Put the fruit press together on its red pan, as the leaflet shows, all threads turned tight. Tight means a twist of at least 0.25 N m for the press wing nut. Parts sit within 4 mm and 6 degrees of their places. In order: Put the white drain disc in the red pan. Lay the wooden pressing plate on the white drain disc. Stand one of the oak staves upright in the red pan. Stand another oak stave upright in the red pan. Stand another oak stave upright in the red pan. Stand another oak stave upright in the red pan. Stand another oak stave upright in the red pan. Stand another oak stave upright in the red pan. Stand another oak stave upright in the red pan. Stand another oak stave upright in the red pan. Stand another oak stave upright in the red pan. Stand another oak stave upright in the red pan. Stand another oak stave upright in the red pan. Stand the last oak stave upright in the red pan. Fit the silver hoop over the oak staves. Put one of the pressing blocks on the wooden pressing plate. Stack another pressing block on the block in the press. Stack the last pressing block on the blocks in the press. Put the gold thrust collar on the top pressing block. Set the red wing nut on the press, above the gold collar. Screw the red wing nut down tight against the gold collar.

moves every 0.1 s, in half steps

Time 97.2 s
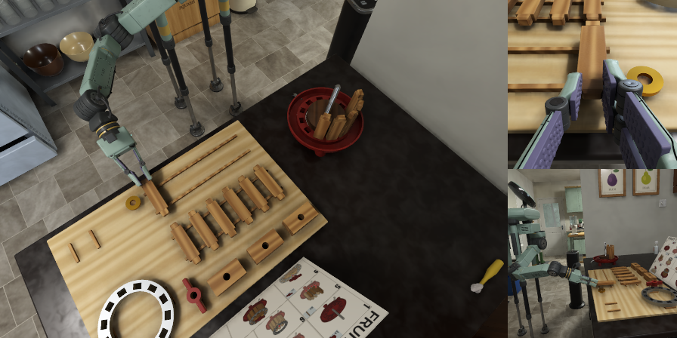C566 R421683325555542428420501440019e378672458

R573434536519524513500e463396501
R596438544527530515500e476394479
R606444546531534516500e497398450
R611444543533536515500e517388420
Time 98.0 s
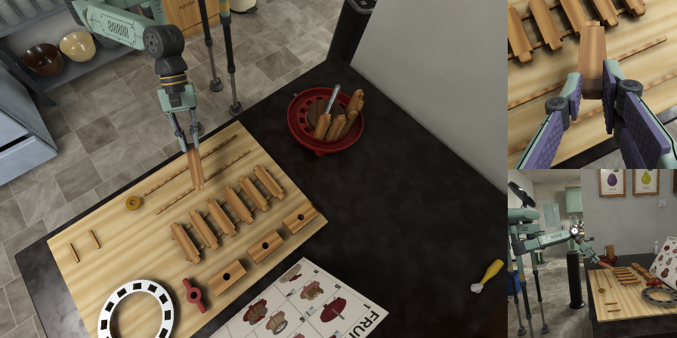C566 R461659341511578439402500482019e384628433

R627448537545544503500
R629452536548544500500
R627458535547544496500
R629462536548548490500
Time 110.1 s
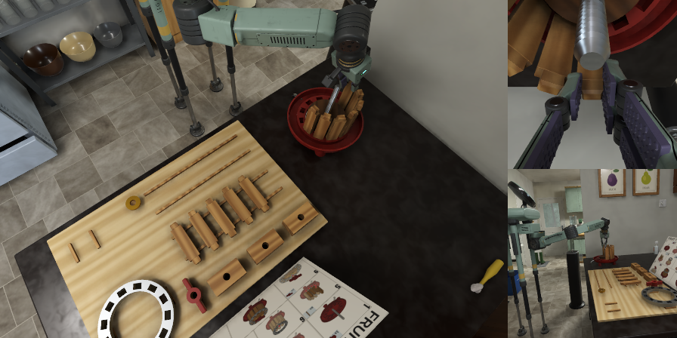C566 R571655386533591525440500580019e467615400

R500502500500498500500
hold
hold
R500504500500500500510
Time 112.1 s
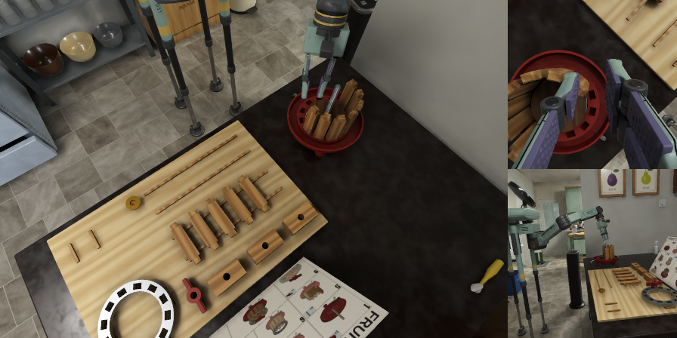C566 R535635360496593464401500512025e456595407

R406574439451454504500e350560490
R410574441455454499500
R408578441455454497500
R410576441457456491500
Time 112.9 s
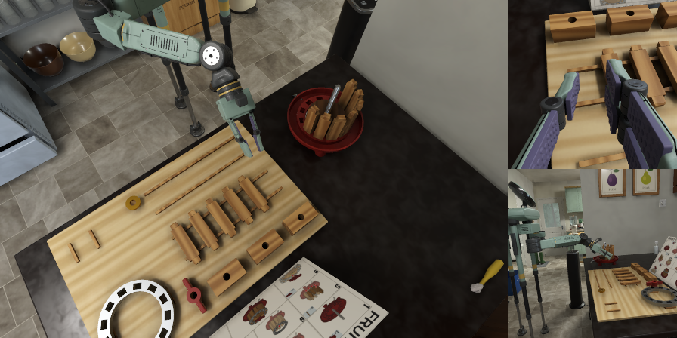C566 R499665336541554426413500451025e396629420

R425578447470464480500e425602575
R449574464481476487500e458578551
R473568483490488491500e485560525
R493542494
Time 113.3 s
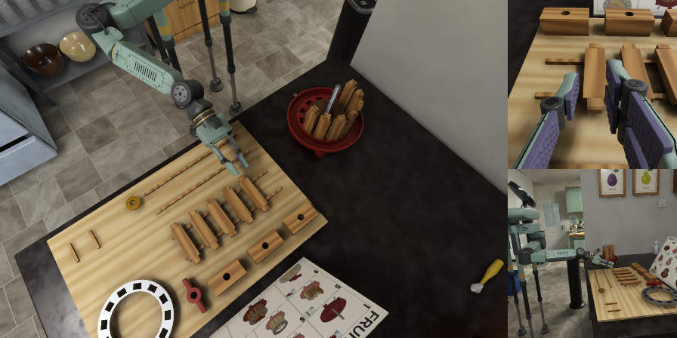C566 R490679331556541428421500439025e386645431

hold
hold
hold
R501514496502502501506
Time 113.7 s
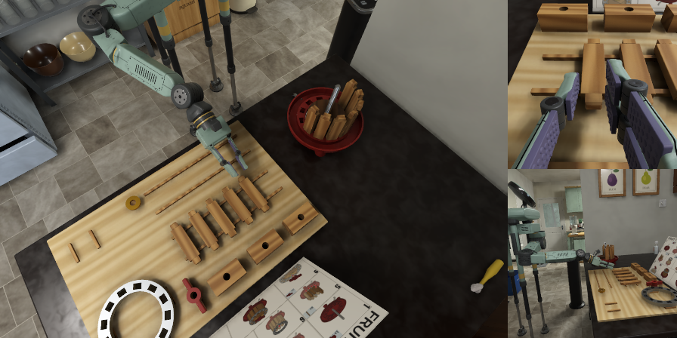C566 R490680330556541428421500439025e385647432

R500528492
R502538492
R504536493
R505526495
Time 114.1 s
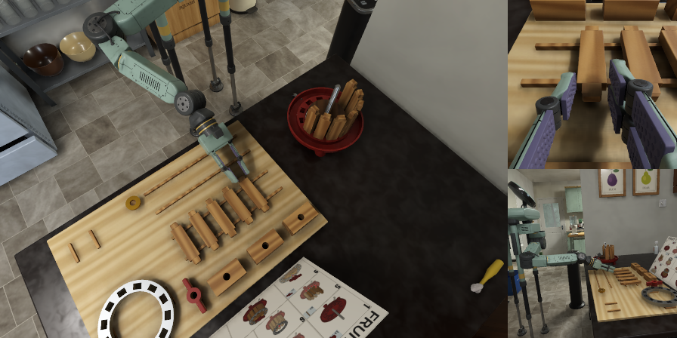C566 R490686329556541428421500439031e387653431

R503518495
hold
hold
hold
R500500500499500502469
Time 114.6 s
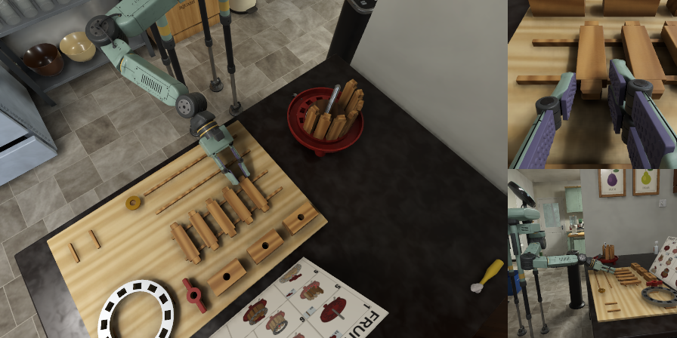C566 R490688328555541428420500439031e388655431

hold
hold
hold
hold
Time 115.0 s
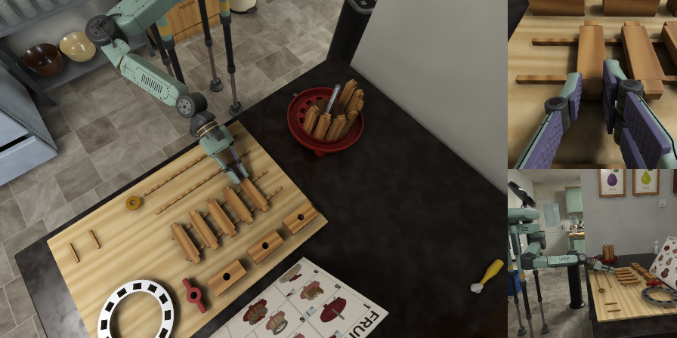C566 R490688328555541428421500439020e388654431

hold
hold
hold
R501474502e497476497
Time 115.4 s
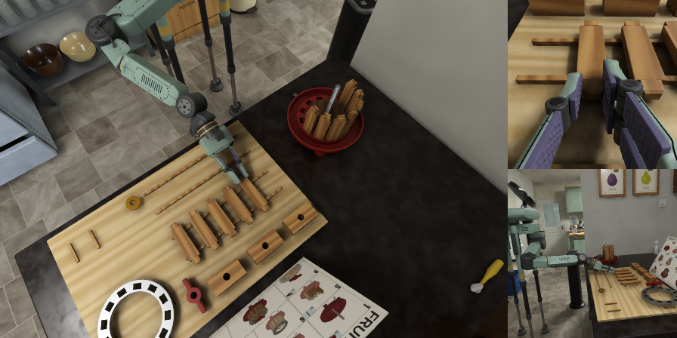C566 R490688328555541428420500439019e388654431

R506448508502502501500e496452493
R521430530513510507500
R539428556523518514500
R554428578530524520500
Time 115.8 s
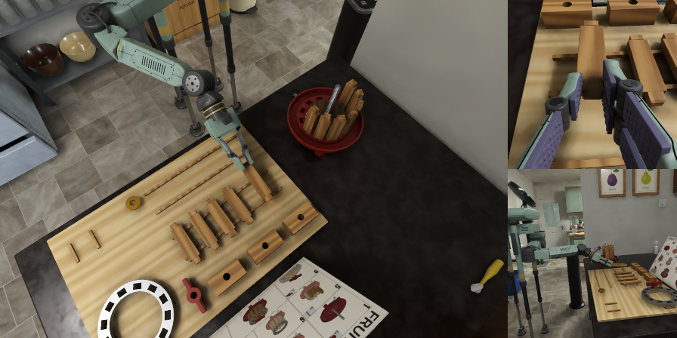C566 R496675336546552428416501446019e389643427

R564432587536528522500e564390438
R568436590538530522500e590380432
R570436588542530521500e605382436
R569438586545530518500
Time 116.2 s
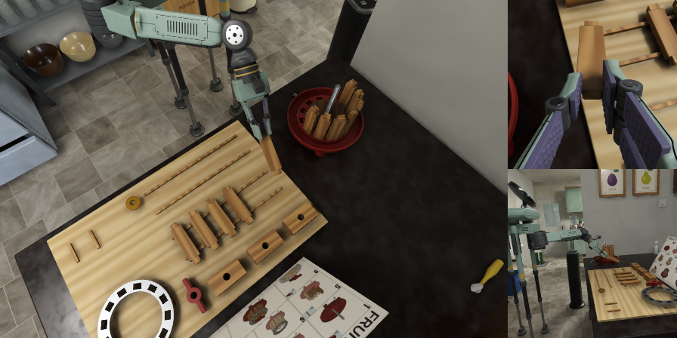C566 R509661354523575439406500465019e404620415

R572436587547532516500
R576440590550534515500
R577446592553536512500
R579452595558540507500
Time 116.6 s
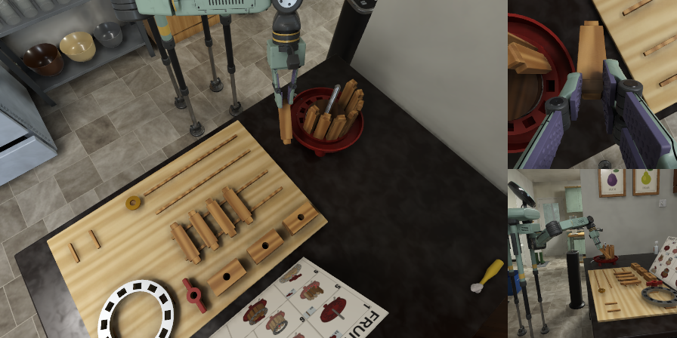C566 R524650372504594466401500489019e430605406

R580460597561542503500
R581472602566544501500
R581480602569544495500
R583490594571546488500
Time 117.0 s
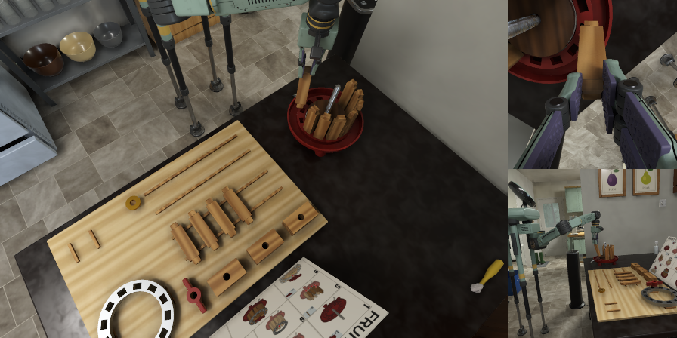C566 R540644392501599511402499519019e452604403

R585498578566544484500
R588504535549532486500
R585506491527518491500
R573508465514510495500
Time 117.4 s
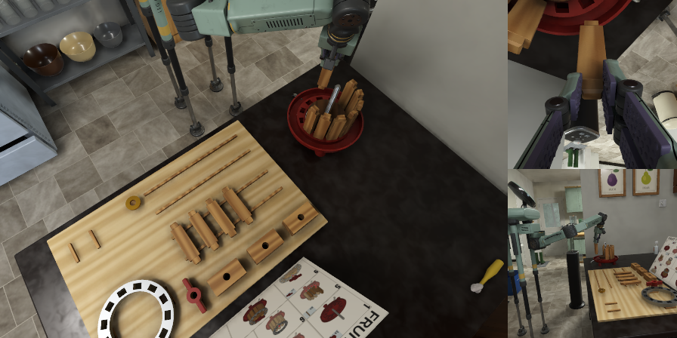C566 R555644398513592537407498536019e464612400

R556508459
R532506471499502498500
hold
hold
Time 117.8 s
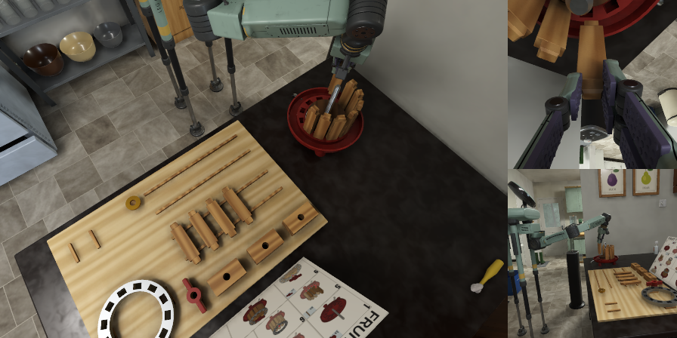C566 R563645393514591538408499538019e473613401

hold
R501500498
hold
R503504497
R506512493
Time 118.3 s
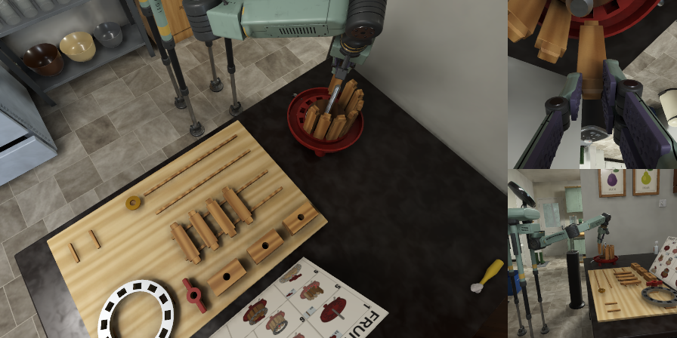C566 R563645392515591538408499538019e473614401

R509520490500498500500
R508524492
R505522495
R502520499
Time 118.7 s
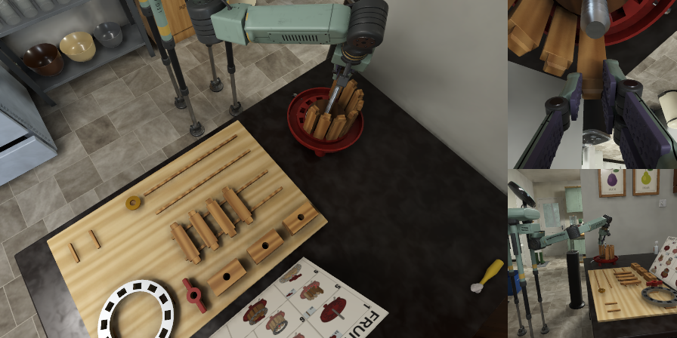C566 R565650391514591538407499538019e475616401

R500520500
R500520500
R500518500
R500516500
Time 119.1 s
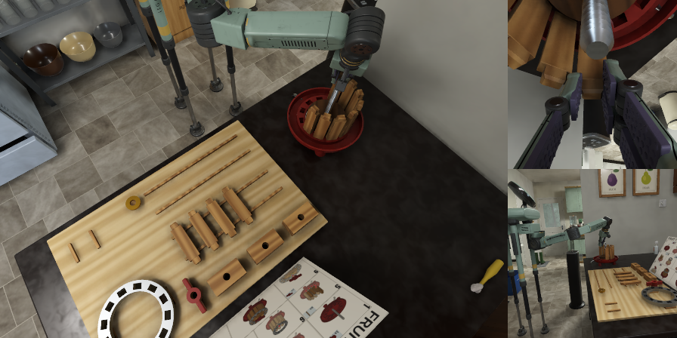C566 R565653391514591539407498538019e474618401

R500514500
hold
hold
R501504498500500500510
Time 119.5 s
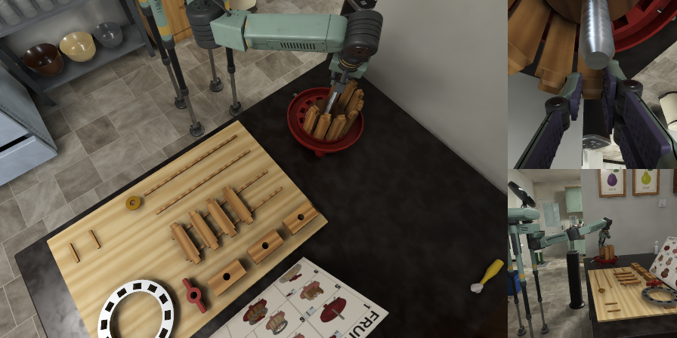C566 R565655391514591539407499538019e474618400

R501504498500500500506
hold
hold
hold
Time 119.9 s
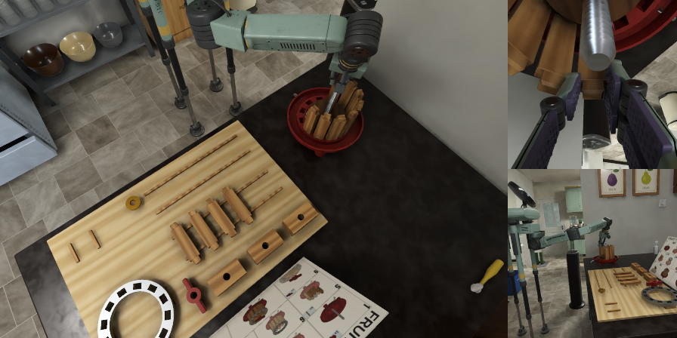C566 R565655391515591539407499537024e474618400

hold
R497476497500498500500
R487450488498496501500
R463426466493486502500
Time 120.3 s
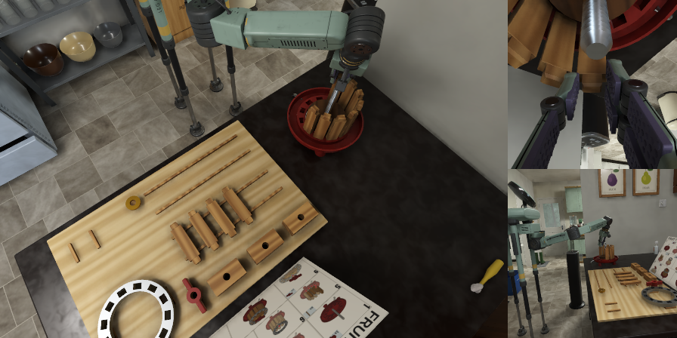C566 R564651390514591538407499536025e474616401

R436422444489476503500
R419430429484468504500
R409442423478464505500
R401468419466462506500
